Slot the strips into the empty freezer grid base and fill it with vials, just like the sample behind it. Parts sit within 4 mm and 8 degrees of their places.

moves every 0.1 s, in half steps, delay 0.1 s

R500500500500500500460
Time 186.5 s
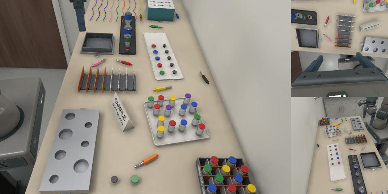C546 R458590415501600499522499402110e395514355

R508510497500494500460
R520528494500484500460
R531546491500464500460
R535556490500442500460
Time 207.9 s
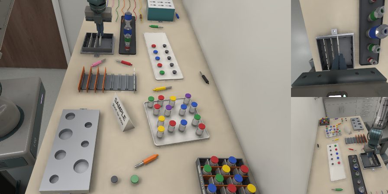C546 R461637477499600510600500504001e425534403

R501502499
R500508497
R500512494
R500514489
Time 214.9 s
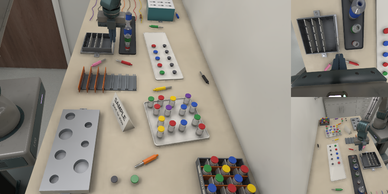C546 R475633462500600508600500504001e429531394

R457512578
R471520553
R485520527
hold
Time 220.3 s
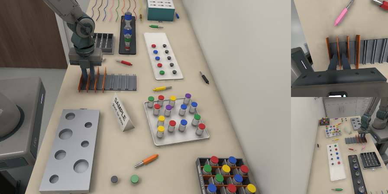C546 R458647408500600500600500504016e416519372

hold
R500500500500502500484
hold
hold
hold
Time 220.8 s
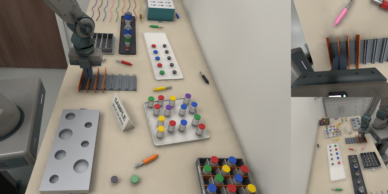C546 R458647408500600500600500504001e416519372

R500486500
R500462500
R499442510500502500500
R499436530500506500500
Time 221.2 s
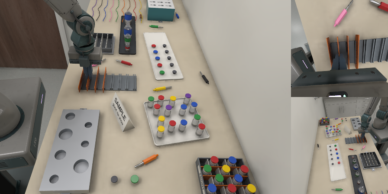C546 R458644408500600500600500504001e414518371

R499450561501522499500
R500470595503548497500
R498490613503568497500e512514556
R498498619503578497500
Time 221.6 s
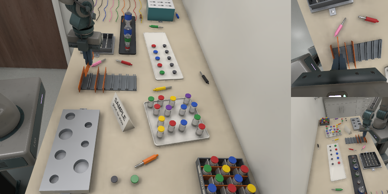C546 R458633419501600501599499487001e411517370

R500500617504580499500
R500500615506580497500
R501500616506580497500
R498500616504580496500
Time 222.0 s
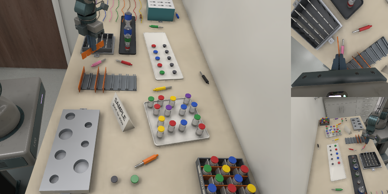C546 R458633443504600502578498438001e414522385

R500500615504580496500
R500500615504580496500
R500502612506574497500
R500504606506560497500
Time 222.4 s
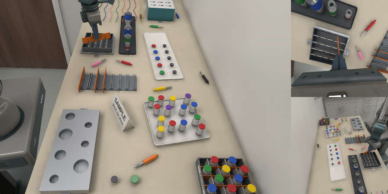C546 R458633466509600501534498406001e413529401

R499512586503538497500
R499520561501518499500
R500520534
R502510513
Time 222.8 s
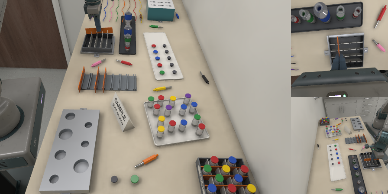C546 R458635484511599500504499400001e413539414

hold
R500500497
hold
hold
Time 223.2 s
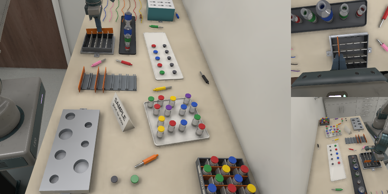C546 R458637486510599500504500400001e413540416

R497504500
R494508500
R490512499
R489514497
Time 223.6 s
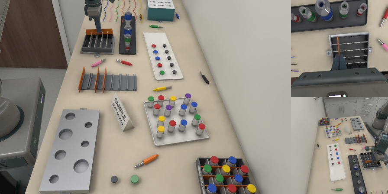C546 R457638486510599500504500400001e413540416

R491514497500500503500
R497512500500500506500
R501510501500500508500
R501512501500500511500
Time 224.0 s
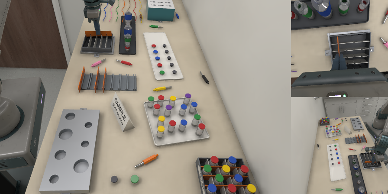C546 R456641485508600501504500400001e413541416

R503518500500500511500
R506524500499500510500
R504522499500500506500
R503518500
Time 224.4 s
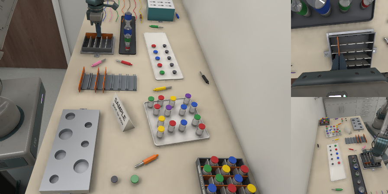C546 R457645486501600500504500400001e417543418

R500512500
R500510500
hold
hold
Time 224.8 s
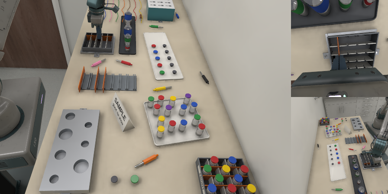C546 R457647486501600501504501400001e418545418

R500502500499500501515
hold
hold
hold
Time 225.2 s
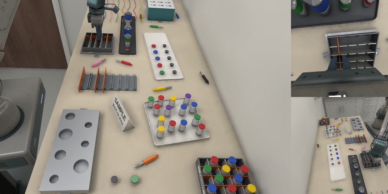C546 R457647486500600500504500400016e419545419

R500496500
R499478499
R500458492500498500500
R504448465501490499500
R509456431500478500500e491450446
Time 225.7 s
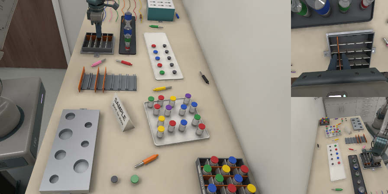C546 R457642485500600500505500400016e418543417

R512472405500456500500
R513488392500436500500
R513498390500426500500
R514500388500424500500
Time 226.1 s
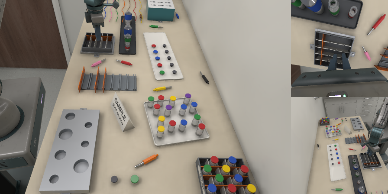C546 R459637466500600501538500407016e418533405

R513500390499422499500
R513498390499422499500
R512498391499422499500
R513500390500422500500
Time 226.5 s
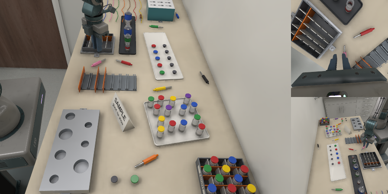C546 R462637444501600500580500440016e419525389

R513500390500422500500
R513500390500426500500
R512502397499438499500
R512508408499454499500
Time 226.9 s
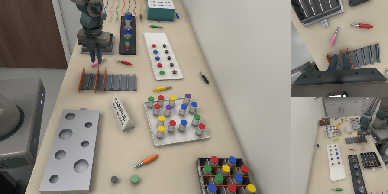C546 R464637421500600501599500488016e418520376

R509514431499474499500
R505520455
R501514479499498501500
hold
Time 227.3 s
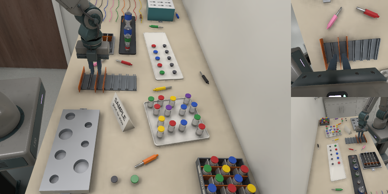C546 R466640409501600500600499504016e417518370

hold
R500500500
hold
R503504500
R503510500
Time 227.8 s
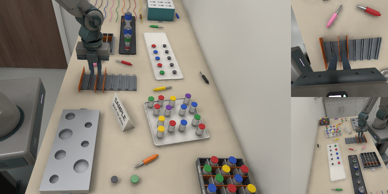C546 R466640409500600500600500504016e417518370

R501522499
R499534499
R500534500
hold
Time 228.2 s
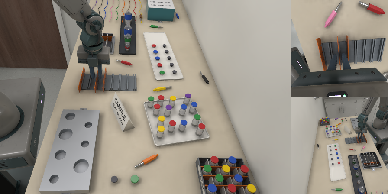C546 R466645408500600500600500504016e420520372

R500504500
hold
hold
R500500500500500500484
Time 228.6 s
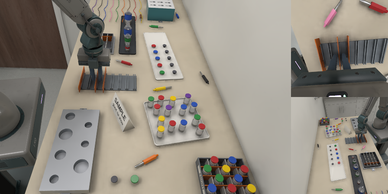C546 R466647409500600500600500504016e422520373

hold
hold
hold
R500496500
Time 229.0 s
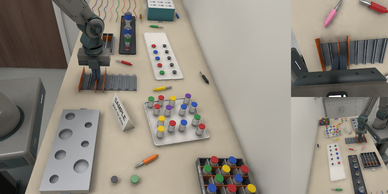C546 R466647409500600500600500504001e422520373

R500476500
R500452503500502500500
R497438517501506499500
R495440540501514499500
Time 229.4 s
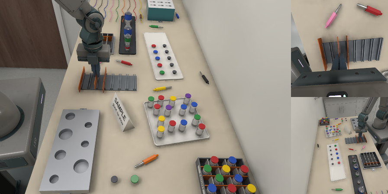C546 R466641409500600500600500503001e419519371

R491458572501536499500
R490480596501558499500
R488494606504572499500
R488500606506578497500
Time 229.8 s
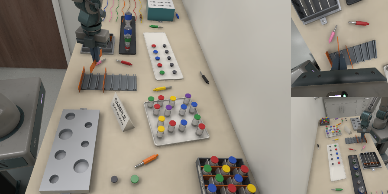C546 R464633424502600501597498475001e415518372

R488500603506580497500
R488500606504580496500e498522568
R490500605503580497500
R487500605506578497500
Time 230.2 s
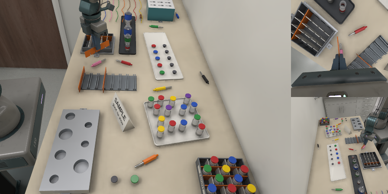C546 R462633445506600502569497428001e417522384

R488500603506578497500
R490500602504576496500
R488502601503566497500
R490508593504552499500
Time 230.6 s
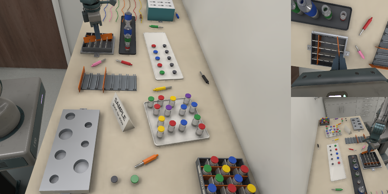C546 R460633466509600501523499403001e415528399

R494516569504530499500
R496522544501514499500
R497516520
hold
